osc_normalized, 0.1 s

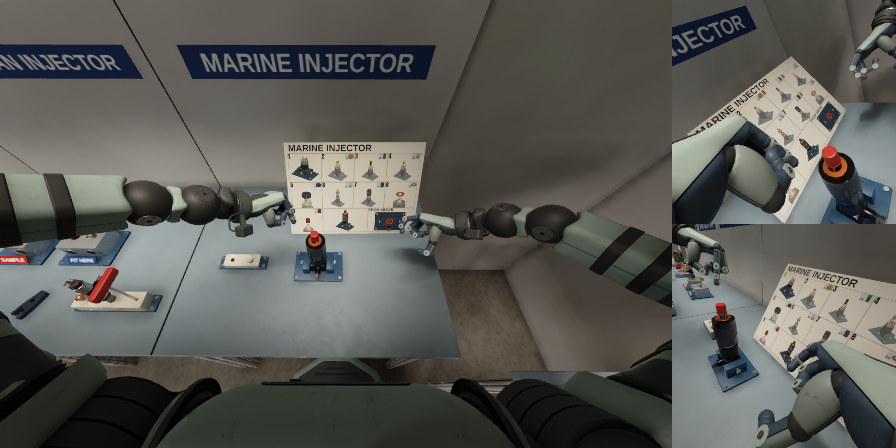R 424 -182 180, -34 59 -73, 87 49 0, 35, tips 13 7 93, 13 71 93, 5 37 62, -8 34 55. L 450 107 232, -7 -43 -90, -85 50 -17, 0, tips 18 -37 68, 14 -43 106, 5 -37 63, -9 -33 56. Base. Head 0 54. Camera 126 -1 677, 58 0 -81, 0 -100 0

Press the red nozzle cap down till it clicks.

[0.001, 0.003, 0.000, 0.000, 0.000, 0.000, 0.14, 0.000, 0.000, 0.000, 0.000, 0.000, 0.000, 0.000, 0.000, 0.000, 0.000, 0.000, 0.000, 0.014, 0.078, 0.008, 0.000, 0.000, 0.000, 1.00, 0.000, 0.000, 0.000, 0.000, 0.000, 0.000, 0.000, 0.000, 0.000, 0.000, 0.000, 0.000, 0.000, 0.000, 0.000, 0.000, 0.000]
